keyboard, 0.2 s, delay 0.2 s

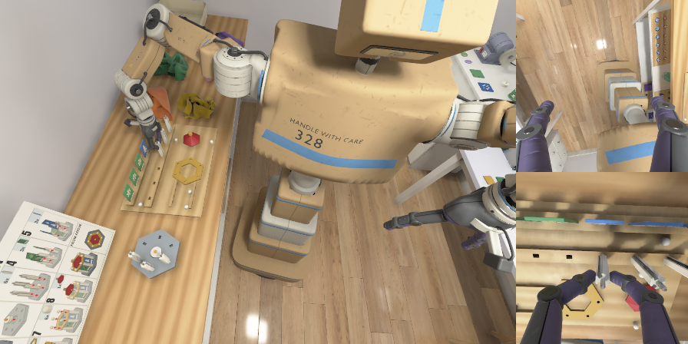R -346 865 613, 0 100 0, 6 0 100, 15, tips 0 -15 146, 0 17 147. L 367 439 131, 0 100 0, -97 0 23, 126, tips 0 75 146, 0 -74 147. Base. Camera 972, 7 86 50, 100 -8 0

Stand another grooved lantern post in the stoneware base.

R> r5 s1 x15 thumb 0 8 -4 index 0 -10 -5
